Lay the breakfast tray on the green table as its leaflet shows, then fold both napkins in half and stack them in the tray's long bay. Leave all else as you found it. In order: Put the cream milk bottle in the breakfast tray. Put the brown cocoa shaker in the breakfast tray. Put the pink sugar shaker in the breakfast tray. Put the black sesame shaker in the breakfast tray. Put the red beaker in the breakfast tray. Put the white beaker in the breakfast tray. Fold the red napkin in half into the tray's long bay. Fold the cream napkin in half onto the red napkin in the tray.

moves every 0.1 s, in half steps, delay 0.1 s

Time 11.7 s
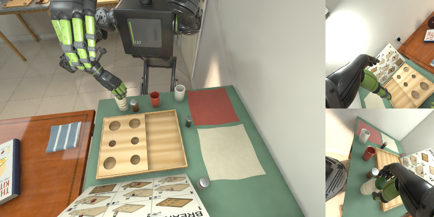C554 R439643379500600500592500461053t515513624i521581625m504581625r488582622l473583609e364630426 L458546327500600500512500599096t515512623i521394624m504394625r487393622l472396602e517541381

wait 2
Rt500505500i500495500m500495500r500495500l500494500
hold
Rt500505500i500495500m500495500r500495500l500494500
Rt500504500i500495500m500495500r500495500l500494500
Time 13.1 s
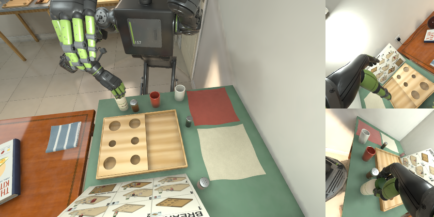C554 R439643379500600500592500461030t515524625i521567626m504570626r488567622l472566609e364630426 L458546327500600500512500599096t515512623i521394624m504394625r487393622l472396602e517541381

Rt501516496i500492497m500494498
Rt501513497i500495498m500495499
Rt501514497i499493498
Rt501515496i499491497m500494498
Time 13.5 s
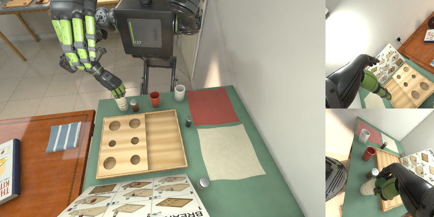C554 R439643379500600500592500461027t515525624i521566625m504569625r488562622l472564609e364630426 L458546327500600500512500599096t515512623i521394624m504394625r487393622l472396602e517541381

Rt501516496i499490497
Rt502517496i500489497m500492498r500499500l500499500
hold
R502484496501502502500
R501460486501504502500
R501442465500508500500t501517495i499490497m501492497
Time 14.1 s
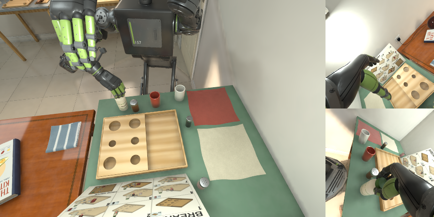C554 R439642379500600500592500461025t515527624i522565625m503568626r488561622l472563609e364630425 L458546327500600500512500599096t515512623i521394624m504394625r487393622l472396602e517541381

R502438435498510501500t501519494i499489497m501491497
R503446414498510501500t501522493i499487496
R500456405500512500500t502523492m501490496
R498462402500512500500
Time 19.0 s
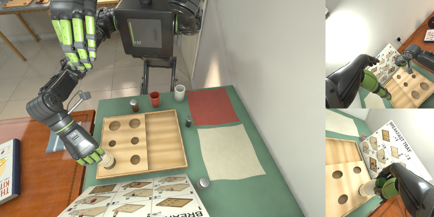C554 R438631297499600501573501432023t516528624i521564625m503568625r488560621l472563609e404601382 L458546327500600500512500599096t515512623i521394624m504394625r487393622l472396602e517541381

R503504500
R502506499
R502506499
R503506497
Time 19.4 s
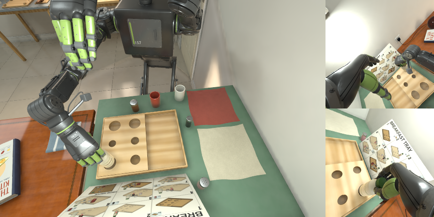C554 R438632296499600501573501432023t516528624i521564625m503568625r488560621l472563609e404601382 L458546327500600500512500599096t515512623i521394624m504394625r487393622l472396602e517541381

R504506499
R503506500
R501506502
R500508503
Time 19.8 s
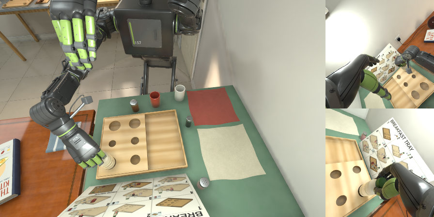C554 R438634295499600501573501432023t516528624i521564625m503568625r488560621l472563609e405602381 L458546327500600500512500599096t515512623i521394624m504394625r487393622l472396602e517541381

R500508503
R500506503
R503506503
R503506503
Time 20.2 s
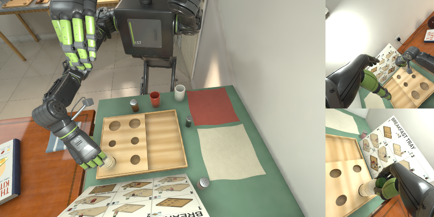C554 R438637295499600501573501432023t516528624i521564625m503568625r488560621l472563609e405603382 L458546327500600500512500599096t515512623i521394624m504394625r487393622l472396602e517541381

R503506503
R503508503
R503508503499500498500t499521493m502488495
R500508503
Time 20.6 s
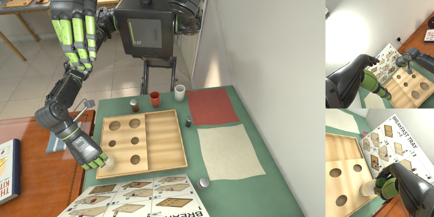C554 R438639295499600501573501432023t516528624i521564625m503568625r488560621l472563609e406604382 L458546327500600500512500599096t515512623i521394624m504394625r487393622l472396602e517541381

R500506503
R503508503
R501496502
hold
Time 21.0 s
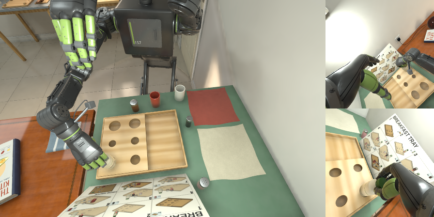C554 R438641295500600500573500432023t515527624i521564625m505568625r488560621l472563609e405605382 L458546327500600500512500599096t515512623i521394624m504394625r487393622l472396602e517541381

hold
hold
hold
hold
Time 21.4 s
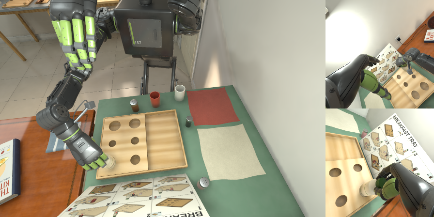C554 R438640295500600501573501432023t515527624i521563625m505568625r488561621l472563609e406605382 L458546327500600500512500599096t515512623i521394624m504394625r487393622l472396602e517541381

R503496503500498500500t500518495i499491497m500490496
R503498503500494500500t500507499i500497499m500496499r500499500
R503498503500494500500t500499500i500501500m500501500r500501500l500501500
R503492503498494501500t500497500i500503500m501503500r500503500l500503500
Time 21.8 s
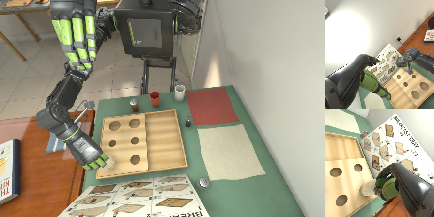C554 R438640295500600501575501433024t515527624i521564625m504568625r488561621l472563609e406604382 L458546327500600500512500599096t515512623i521394624m504394625r487393622l472396602e517541381

R502468506498494501500t500496500i500505500m501505500r500506500l500506500
R503442513499492498500t500485500i500518500m500513500r500519500l499517501
R510444539499492498500t500477499i500526499m499523498r500526500l500522501
R516466565500494500500t500482500i500518500m499515500r500520500l500517500
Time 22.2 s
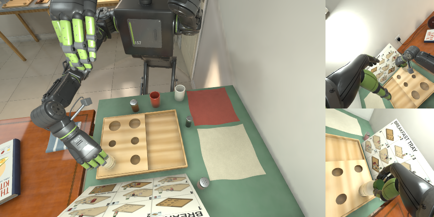C554 R438634296500600500578500437037t515520624i521571625m505575626r487568622l472571610e406601381 L458546327500600500512500599096t515512623i521394624m504394625r487393622l472396602e517541381

R516482581501492502500t500492500m499507500r500511500l502508499
R520490594503490500500t500501500m500499500r500503500l501503499
R524498605503490500500i500499500m500498500l501503499
R525504610503490500500l500503499
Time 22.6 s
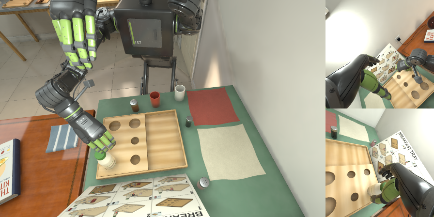C554 R442629312499600499581500442070t515504624i521589625m504590625r487589622l473588609e395611387 L458546327500600500512500599096t515512623i521394624m504394625r487393622l472396602e517541381

R525508610502490499500e458542541
R524514608502490499500
R526520607503490500500
R526524607503490500500
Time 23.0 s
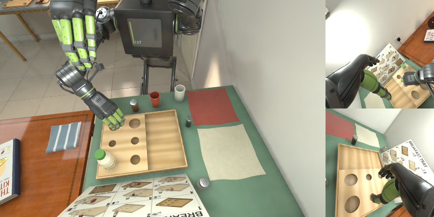C554 R447631335500600499585500448068t515505624i521588625m504588625r487589622l473591608e386621396 L458546327500600500512500599096t515512623i521394624m504394625r487393622l472396602e517541381

R524528605503490500500
R525532603503490500500
R523540598503490500500
R524548593503490500500
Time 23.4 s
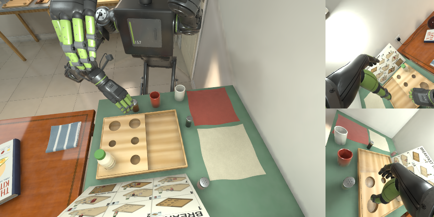C554 R452636358500600499589500454068t515505624i521588625m504588625r487589622l473591608e380629405 L458546327500600500512500599096t515512623i521394624m504394625r487393622l472396602e517541381

R519550578500490500500
R513548552500492500500
R509538529
R505520512
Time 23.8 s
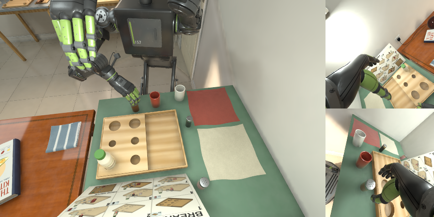C554 R455647374500600499592500461068t515505624i521588625m504588625r487589622l473591608e377636415 L458546327500600500512500599096t515512623i521394624m504394625r487393622l472396602e517541381

hold
R501498502
R501498502500498500500
hold
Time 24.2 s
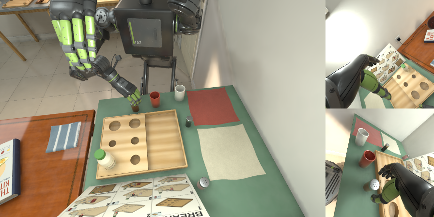C554 R456650375500600500592500461068t515505624i521588625m504588625r487589622l473591608e377638417 L458546327500600500512500599096t515512623i521394624m504394625r487393622l472396602e517541381

R501498502
R503504503t500503500i500498500r500496500l500496501
R504520502t501511500i500494500m500497500
R507536502t500503500i500498500m500499500
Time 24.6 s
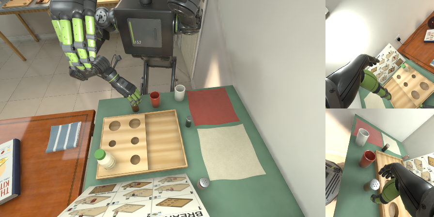C554 R456650375500600500592500462067t515506624i521588625m504588625r487588622l473590609e377638417 L458546327500600500512500599096t515512623i521394624m504394625r487393622l472396602e517541381

R505546503t500512500i500493500m500496500
R503546503t500497500i500500501m500498500
R501536502t500497500
R503522500500500500500i500502500
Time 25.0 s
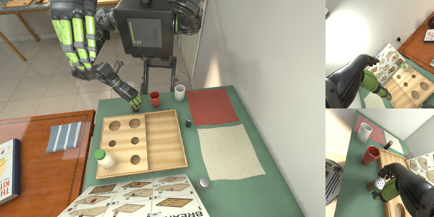C554 R456660376500600500592500462053t515515624i521582625m504585625r487585622l473587609e377641422 L458546327500600500512500599096t515512623i521394624m504394625r487393622l472396602e517541381

R501510502
hold
hold
Rt500504500i500496500m500496500r500497500l500497500
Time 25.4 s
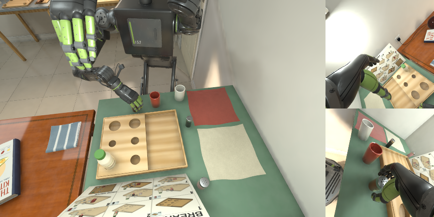C554 R456663376500600500592500462060t515510624i521584625m504585625r487585622l473587609e377642423 L458546327500600500512500599096t515512623i521394624m504394625r487393622l472396602e517541381

Rt500506500i500495500m500495500r500495500l500496500
Ri500495500m500495500l500496500
Rt500504500i500495500m500495500r500495500l500496500
Rt500504500i500495500m500495500r500495500l500496500
Ri500495500m500495500r500495500
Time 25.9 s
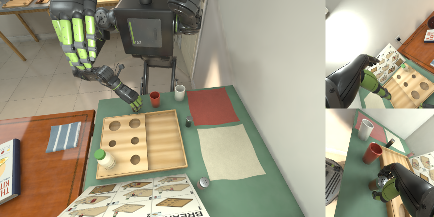C554 R456663376500600500592500462048t515515624i521578625m504579625r488580622l473582610e377642423 L458546327500600500512500599096t515512623i521394624m504394625r487393622l472396602e517541381

Rt500504500i500495500m500495500r500495500l500496500
Rt500504500i500495500m500495500r500494500
Rt500504500i500499500m499500500r500494500l500496500
R501498502t500504500i500501500m500502500r500494500l500496500
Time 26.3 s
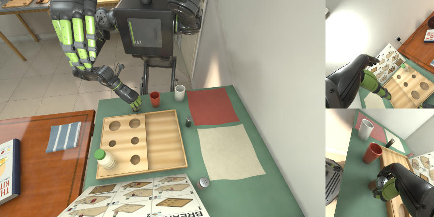C554 R456663376500600500592500462039t515519624i521573626m504574626r488574622l473577610e377642423 L458546327500600500512500599096t515512623i521394624m504394625r487393622l472396602e517541381

Rt500507499i500496499m500497499r500495500l500492500
Rt501515497i499489498m500493499
Rt502523493i499483496m500490497
Rm500492498
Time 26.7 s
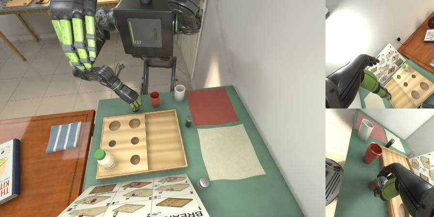C554 R456663376500600500592500462036t515522624i521572625m504574625r488567622l472570610e377642423 L458546327500600500512500599096t515512623i521394624m504394625r487393622l472396602e517541381

Rt502524493i500484496m501491497r500499500l500498500
hold
hold
R503474492500504500500
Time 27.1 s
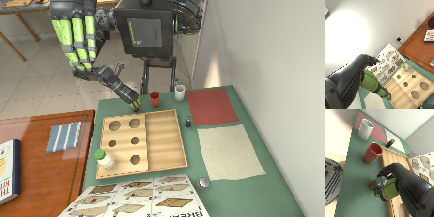C554 R456663376500600500592500462034t516523624i522571625m504573625r488566622l472567610e377642423 L458546327500600500512500599096t515512623i521394624m504394625r487393622l472396602e517541381

R504450480500508500500
R506440455500510500500
R510444431500510500500
R512452416500510500500
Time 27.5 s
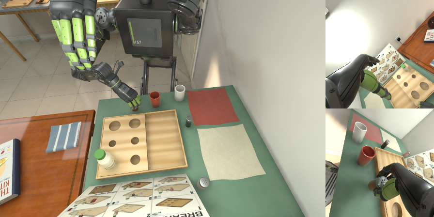C554 R457655370500600500590500457034t516523624i522571625m504573625r488566622l472567610e379639417 L458546327500600500512500599096t515512623i521394624m504394625r487393622l472396602e517541381

R511460412500512500500
R511468409500512500500
R513472407498512501500
R513476407497512500500
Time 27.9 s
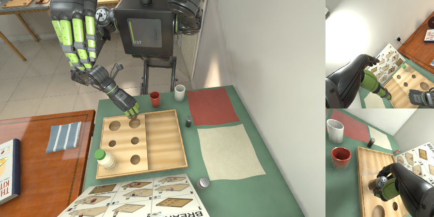C554 R459647351500600501587500450034t516523624i522571625m504573625r488566622l472567610e387633404 L458546327500600500512500599096t515512623i521394624m504394625r487393622l472396602e517541381

R512480406497512500500
R510486404497512500500
R512492403497512500500
R512498403497512500500
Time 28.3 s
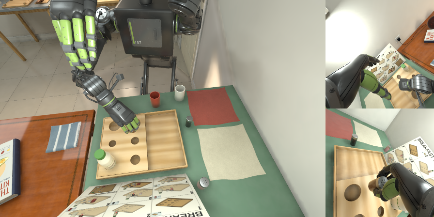C554 R461643330500600501582501442034t516523624i522571625m504573625r488566622l472567610e396626393 L458546327500600500512500599096t515512623i521394624m504394625r487393622l472396602e517541381

R512502406498512501500
R510510410498512501500
R511520420497510500500
R507532447497508500500
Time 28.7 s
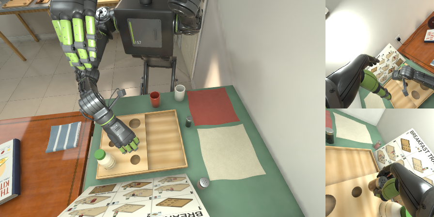C554 R464644309500600502576501436034t516523624i522571625m504573625r488566622l472567610e409617385 L458546327500600500512500599096t515512623i521394624m504394625r487393622l472396602e517541381

R504534473497508500500
R498522491
hold
R500500503
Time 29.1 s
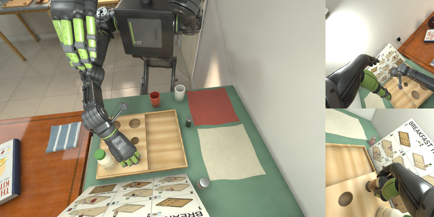C554 R465650301500600501573500432034t515523624i522571625m504573625r488566622l472567610e415614383 L458546327500600500512500599096t515512623i521394624m504394625r487393622l472396602e517541381

hold
hold
R501496502
R501498502
R503502503
